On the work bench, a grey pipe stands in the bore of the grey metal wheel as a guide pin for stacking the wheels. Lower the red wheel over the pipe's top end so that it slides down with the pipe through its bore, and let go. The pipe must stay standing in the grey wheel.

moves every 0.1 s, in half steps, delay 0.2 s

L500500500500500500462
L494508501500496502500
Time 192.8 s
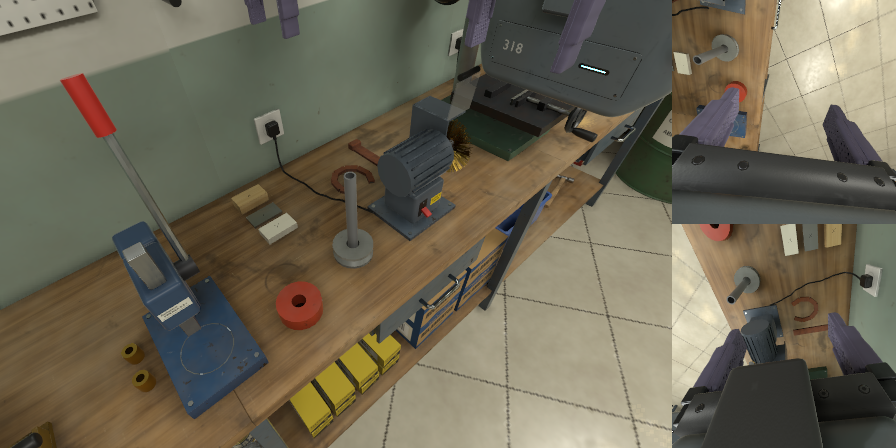C547 R471551414500600500437500578094e507477481 L547543352500600500563500422094e623463325

L486520500503490504500
L474538500507484505500
L462554500509476509500
L451568499510470511500
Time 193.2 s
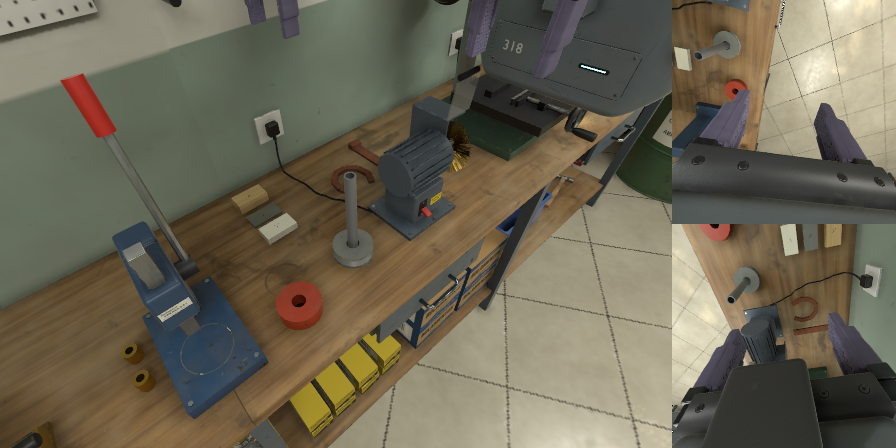C547 R471551414500600500437500578094e507477481 L544547352498600502568503427058e620465321

L445578500512466510500
L441582501514462512500
L441584501516462512500
L441584501518462509500
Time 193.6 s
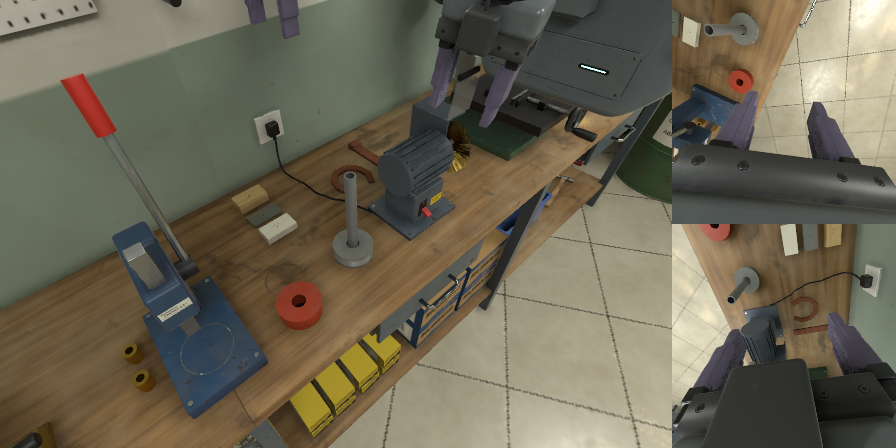C547 R471551414500600500437500578094e507477481 L532564352488599510584515448056e608474312

L439584501518462509500e447554468
L439584499520464509500e449558469
L441582499520464509500
L439582499522464509500
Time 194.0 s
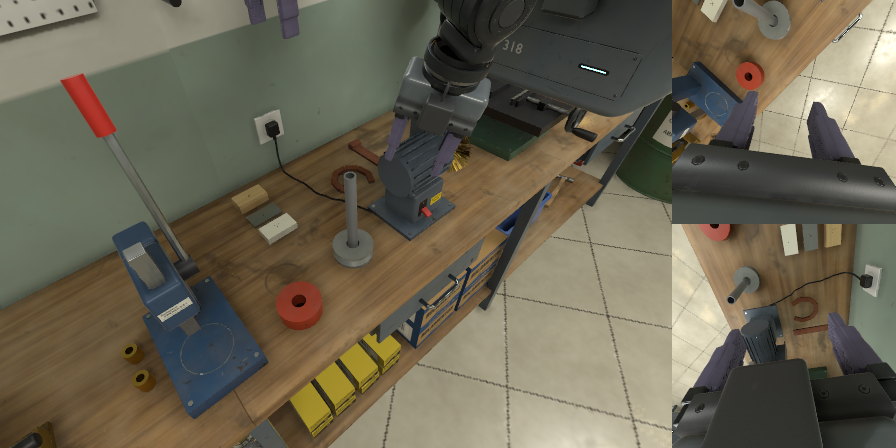C547 R471551414500600500437500578094e507477481 L519583353479596518594525476056e595486304

L439584501521464507500
L439584499521464505500
L439582499523464505500
L441582499525466506500
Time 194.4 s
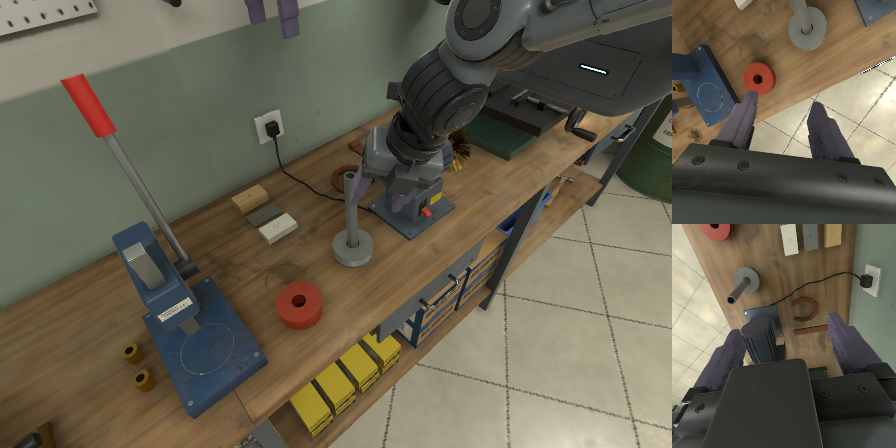C547 R471551414500600500437500578094e507477481 L506601353469591526595531507056e584503298

L441584499527466504500
L439584499527466502500e471590492
L439582501527468502500
L441580499529468502500
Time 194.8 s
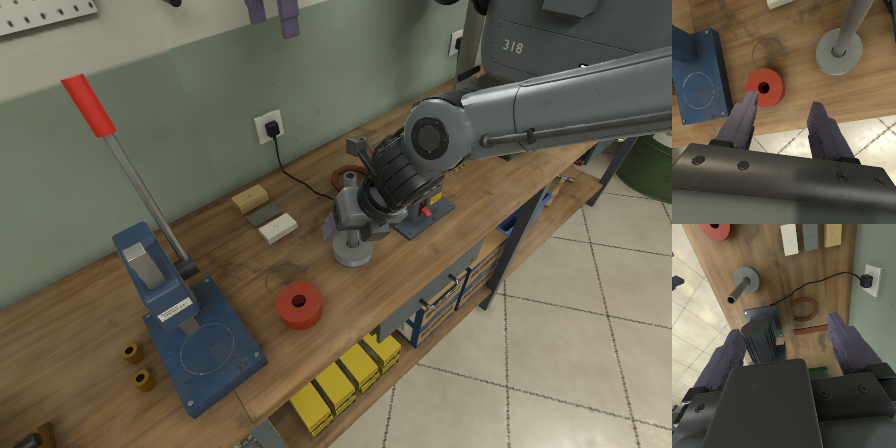C547 R471551414500600500437500578094e507477481 L492619353459585534589528537056e577523295

L441582499529468502500
L439582499529470502500
L439580499531472501500
L445574498528474500500
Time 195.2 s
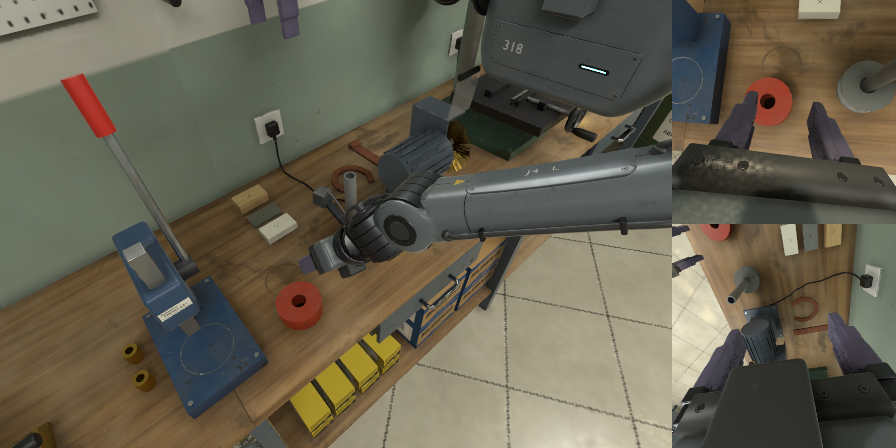C547 R471551414500600500437500578094e507477481 L479638353450576541577517562056e573545296

L453564499526478498500
L464548499520484499500
L475534498512488500500
L486518498508492501500
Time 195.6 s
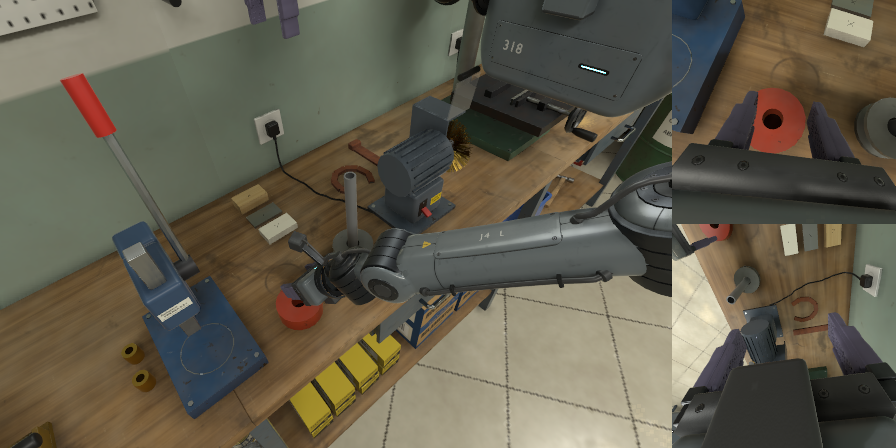C547 R471551414500600500437500578094e507477481 L469652353444569546566502575056e570563303

L494506499
hold
hold
L498500502
